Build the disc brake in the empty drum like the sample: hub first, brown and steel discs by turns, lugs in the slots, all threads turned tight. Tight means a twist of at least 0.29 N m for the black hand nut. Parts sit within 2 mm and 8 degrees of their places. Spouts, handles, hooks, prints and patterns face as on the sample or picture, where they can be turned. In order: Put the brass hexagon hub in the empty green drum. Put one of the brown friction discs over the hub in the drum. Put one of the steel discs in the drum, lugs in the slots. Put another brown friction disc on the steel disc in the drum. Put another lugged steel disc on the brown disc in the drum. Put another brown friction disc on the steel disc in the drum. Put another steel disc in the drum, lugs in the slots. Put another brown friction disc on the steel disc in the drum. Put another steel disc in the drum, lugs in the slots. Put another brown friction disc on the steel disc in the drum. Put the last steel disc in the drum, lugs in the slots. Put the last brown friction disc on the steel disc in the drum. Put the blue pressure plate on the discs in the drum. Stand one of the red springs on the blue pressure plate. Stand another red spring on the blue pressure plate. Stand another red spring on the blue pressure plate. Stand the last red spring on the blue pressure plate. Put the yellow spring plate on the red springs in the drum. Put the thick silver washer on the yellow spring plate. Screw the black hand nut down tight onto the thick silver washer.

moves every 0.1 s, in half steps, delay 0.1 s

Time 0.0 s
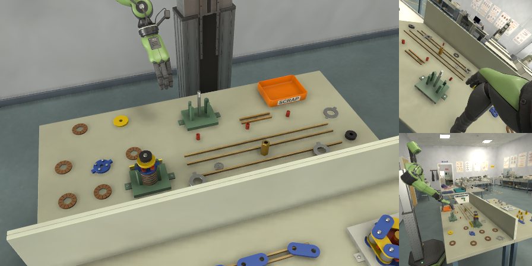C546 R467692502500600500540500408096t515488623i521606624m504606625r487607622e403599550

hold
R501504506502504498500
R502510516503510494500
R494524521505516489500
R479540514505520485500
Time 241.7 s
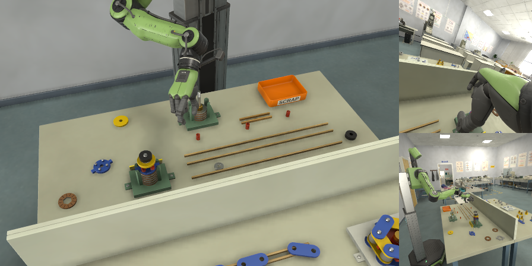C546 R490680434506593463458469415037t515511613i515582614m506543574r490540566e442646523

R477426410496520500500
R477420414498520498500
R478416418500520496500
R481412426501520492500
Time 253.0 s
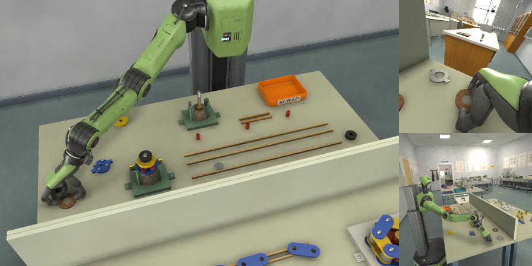C546 R396738405512595470406500465031t516515608i516578608m506543570r490540562e443698497

R502454502500500502500
R512438515501500508500t500505499m500500497r500501498
R523432530499498514500
R541440546500498516500m500500497r500501498
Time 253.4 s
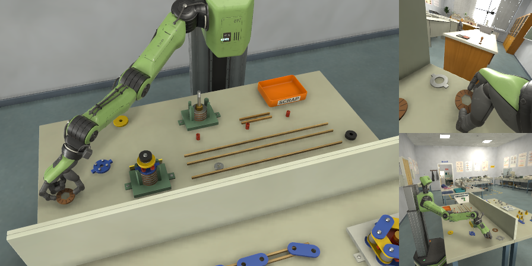C546 R397730406510595470406499465030t516515608i516578608m506543567r490540559e442699498

R556448557502496516500
R567460564502494516500
R569468568501494514500m500501499r500501499
R565480566501494512500
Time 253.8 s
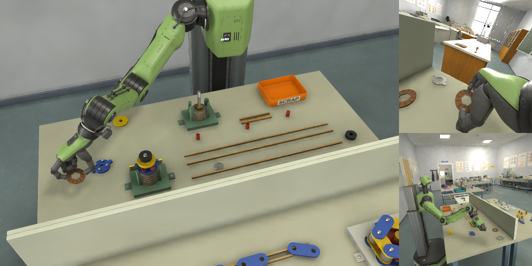C546 R407719417499595470408487463030t516515608i516578608m506543564r490541557e438711506

R558486559503494510500
R544492544503496506500
R531494531502498504500
R515498515
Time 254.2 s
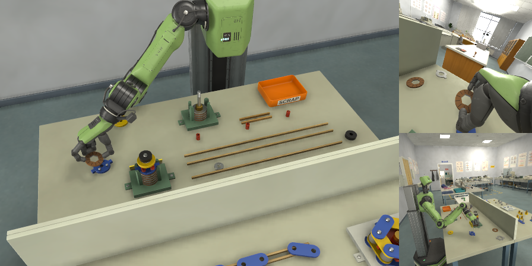C546 R418716429493595470411481459031t516515608i516578608m506544563r490542556e436718514

R507500505
hold
R502500500500500500500
hold
R502496500
R500488498e500488498
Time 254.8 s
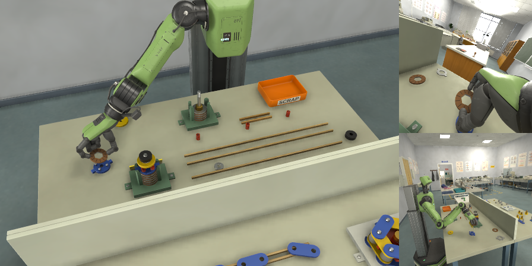C546 R420716431492595471411480459031t516515608i516578608m506544563r490542556e436719515

R500478498e500478500
R500468500e500468500
R502462502e500462500
R502454500e500456500
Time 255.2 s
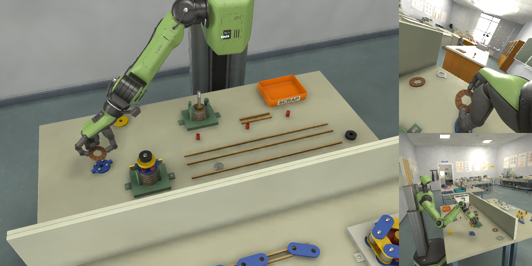C546 R420712431492595471411480459031t516515608i516578608m506544563r490542556e436715514

R500446500e500450498
R500442500e500448496
R500444500e500450496
R500454500e500456500
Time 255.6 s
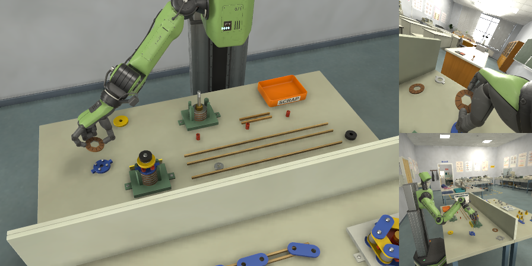C546 R420701431492595471411480459031t516515608i516578608m506544563r490542556e436705514

R500460500e500458502
R500458500e500458502
R502458500e500458502
R502456500e500456500
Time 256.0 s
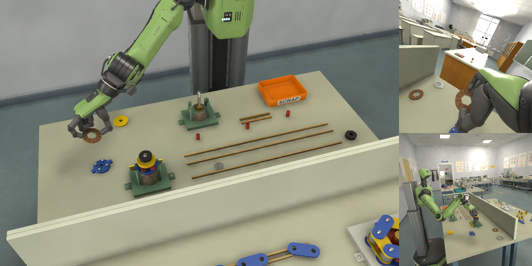C546 R420692431492595471411480459031t516515608i516578608m506544563r490542556e436696514

R502454500e500454500
R500450500e500454500
R500454500e500456500
R500458500e500458502
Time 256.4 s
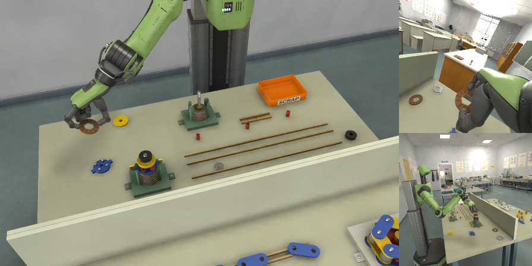C546 R420682431492595471411480459031t516515608i516578608m506544563r490542556e436687514

R500456500e500456502
R502454500e500454500
R502452500e500454500
R502454500e500454500
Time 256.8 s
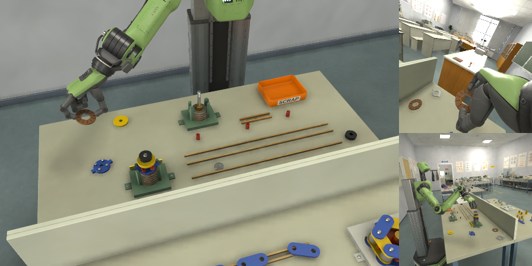C546 R420673431492595471411480459031t516515608i516578608m506544563r490542556e436677514

R500454500e500454500
R500454500e500454500
R500452500e500454500
R500454502e500456500
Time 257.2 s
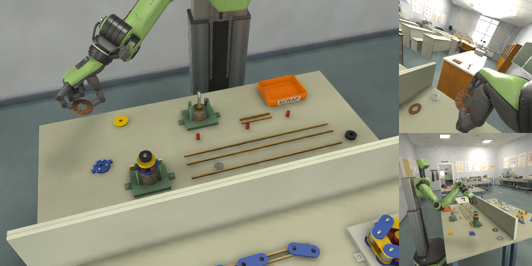C546 R420664431492595471411480459031t516515608i516578608m506544563r490542556e436668514

R500458502e500458500
R502458500e500458500
R502456500e500456500
R502456500e500456500
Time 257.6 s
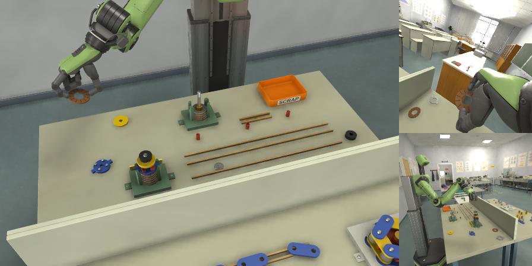C546 R420655431492595471411480459031t516515608i516578608m506544563r490542556e436659514

R500462500e500458502
R500470500e499464506
R500480500e498476504
R500488500e500488502
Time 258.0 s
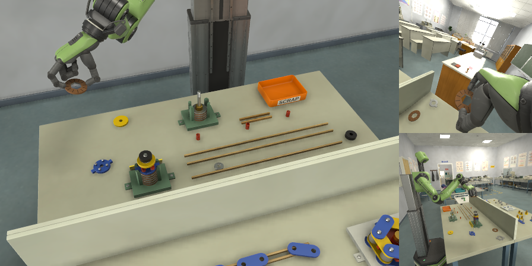C546 R420647431492595471411480459031t516515608i516578608m506544563r490542556e436650514

hold
hold
hold
B498500505
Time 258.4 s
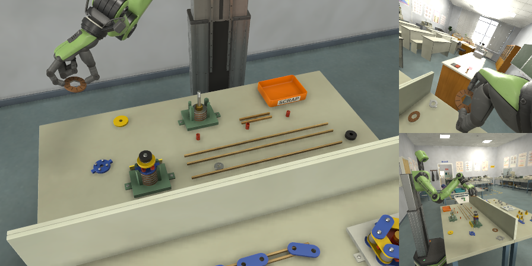C546 R420646431492595471411480459031t516515608i516578608m506544563r490542556e436649514

B494500517
R502498500 B489500535
R504498502 B483499553
R506496501 B479499565
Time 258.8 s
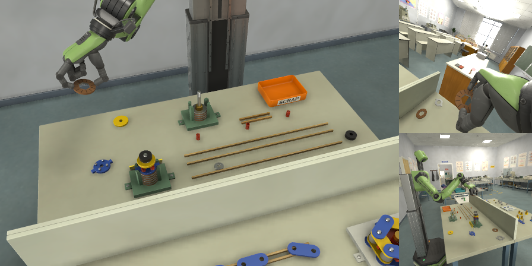C546 R429646427494595471414481453031t516515608i516578608m506544563r490542556e439649513

B477498572
R502496502500500500500 B477498571
B478499567
B481499557
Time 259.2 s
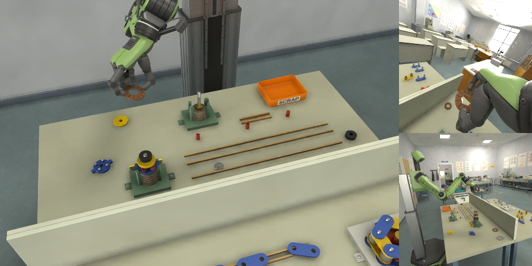C546 R462645421501595470425481437031t516515608i516578608m506544563r490542556e454649506

R498500500 B486499544
B491500527
hold
R498500498
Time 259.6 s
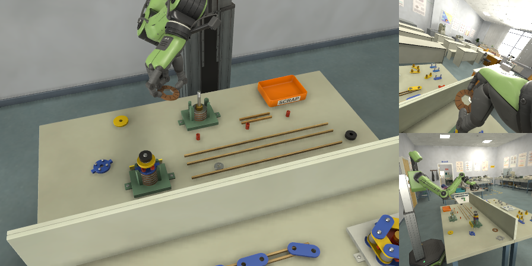C546 R480645421504595470432480429031t516515608i516578608m506544563r490542556e464649504

hold
hold
hold
hold
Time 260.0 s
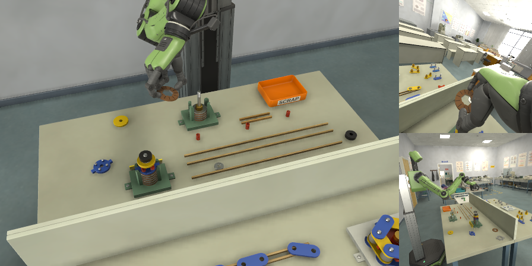C546 R479646420504595470432480429031t516515608i516578608m506544563r490542556e464649504

R501520510498498502500
R502544520496498502500
R504570536494496505500
R505582548492494505500
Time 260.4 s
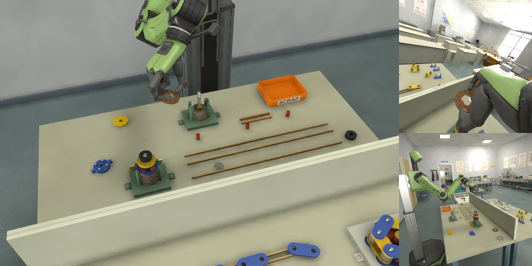C546 R479651423502595469433478429031t516515608i516578608m506544563r490542556e461651507

R508590560494492503500
R509588567496490500500
R511586573498488498500
R514582579500488496500
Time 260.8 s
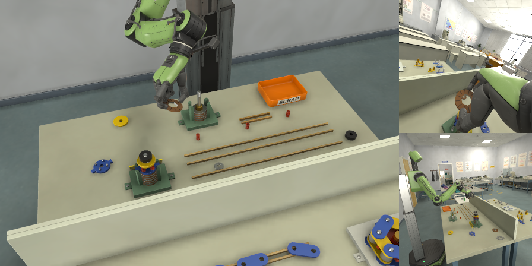C546 R480669435503594465438474426031t516515608i516578608m506544563r490542556e451659521

R516576585501486494500
R517570589503486494500
R515564593505486491500
R517558595507488489500
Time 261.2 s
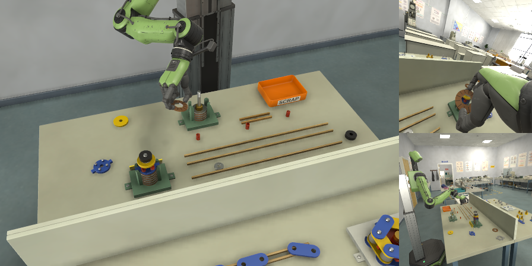C546 R483684453510594466444477420031t516515608i516578608m506544563r490542556e439661536

R518554599509488489500
R518548601511488489500
R516544603513488487500
R516538605515490485500
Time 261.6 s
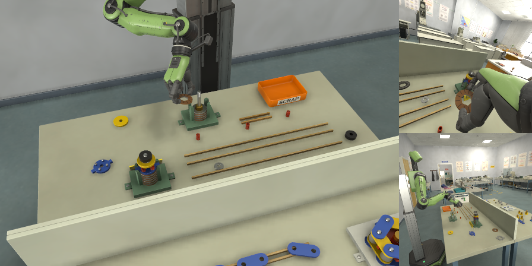C546 R487694473520594473450486415031t516515608i516578608m506544563r490542556e429658548

R516530601515490486500
R515524591515492486500
R511516571513494489500
R507510552509496493500
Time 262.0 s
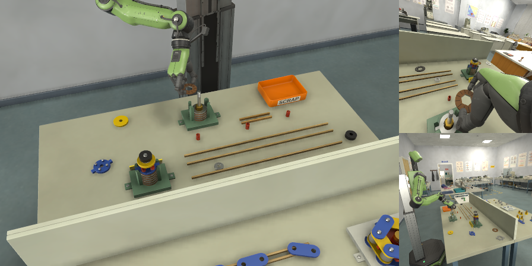C546 R490700493531594484455499411031t516515608i516578608m506544563r490542556e422652558

R505506528
hold
hold
hold
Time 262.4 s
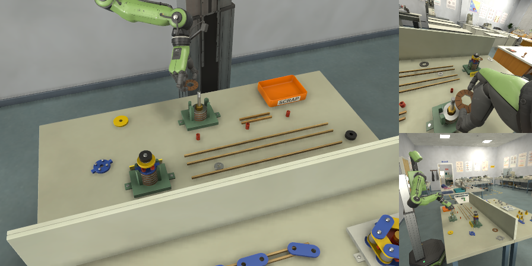C546 R491701497533594487456503410031t516515608i516578608m506544563r490542556e420650561

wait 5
R502500502
hold
hold
hold
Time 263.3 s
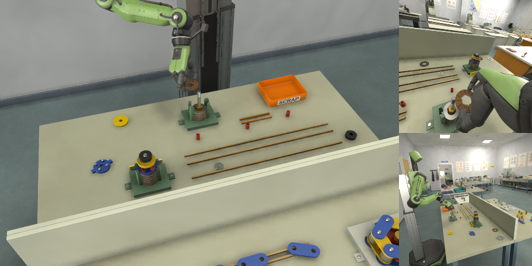C546 R491701498533594487456503410031t516515608i516578608m506544563r490542556e420651561

R515502490
R530506483
R538512482500496498500
R535520485500490500500
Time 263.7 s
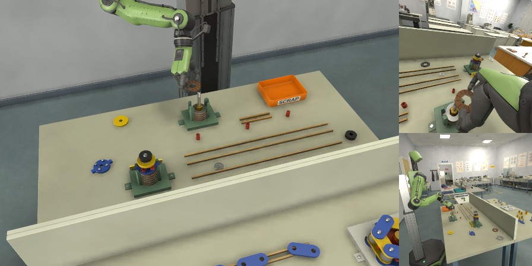C546 R494701496533594487456503410031t516515608i516578608m506544563r490542556e425658564

R519534490498482500500
R506546495496478500500
R498550500498480500500
R498548500498486500500
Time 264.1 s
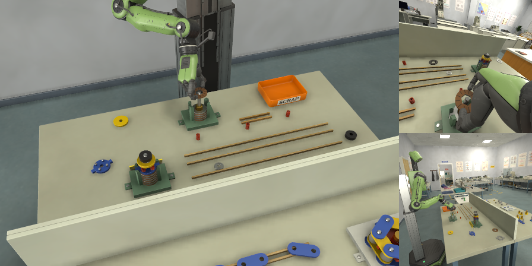C546 R498708494534593489466502406031t516515608i516578608m506544563r490542556e431664569

R500536500500492500500
R502524500500496500500
R502518500500498500500
R500514500500498500500
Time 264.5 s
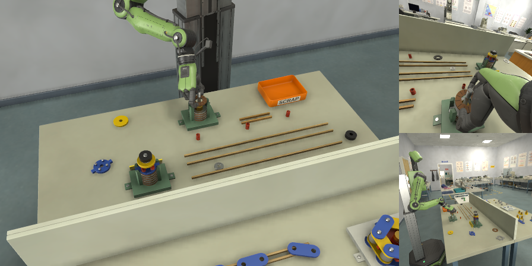C546 R498716494534594492473501404031t516515608i516578608m506544563r490542556e433666572

R498514500500498502500
R500514500
R502514500500498500500t501505499i500496500
R500512500500498500500
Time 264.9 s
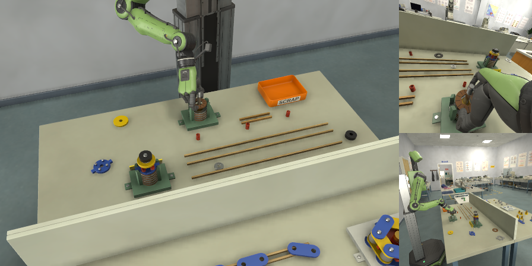C546 R498719494534594492474501403031t516515608i516578608m506544563r490542556e434667573

R500508500500498500500
hold
hold
R500498500t500503499i500497499
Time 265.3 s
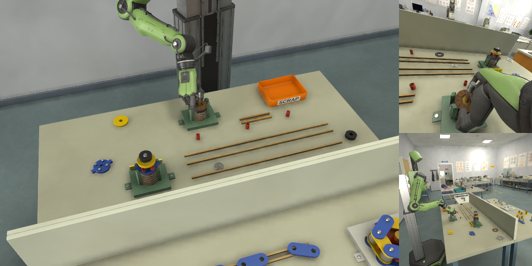C546 R498721494534594493475501403031t516516608i516578609m506544563r490542556e435667574

R500496500t500501500i500499500
R500494500t500499501i500501501
R500492500500500500500t499498503i499502504
R500492502t499497504i499503505
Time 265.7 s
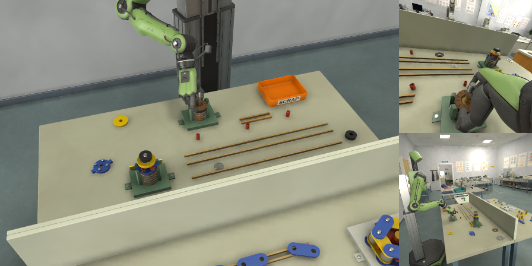C546 R498720494534594493475501403031t516516608i516578609m506544563r490542556e434667573

R500490502i500503504m500499505r500499504
R500480500500502500500t500498502m500499507r500499505
R500468500500506500500t500498501i500501500m500499507r500499505
R502450500500512500500m500500506r500499505
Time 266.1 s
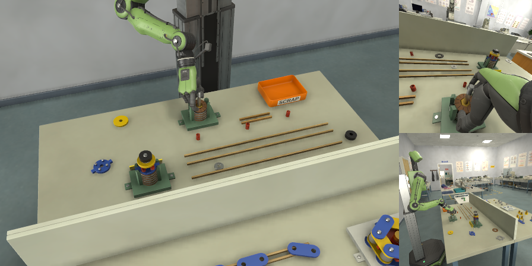C546 R498718494534594492475501403035t515512612i515582614m506543568r490541560e433666572

R502438500500516500500r500499505
R502434500500516500500
R500440502500516500500
R500454502500514500500
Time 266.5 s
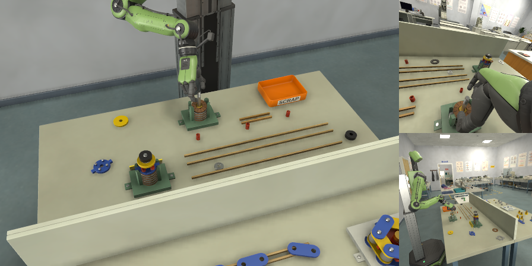C546 R498706494533594489466501406037t515511613i515582614m506543574r490540566e431664568

R500470500500512500500
R500484500
Rm500500501
R500500500
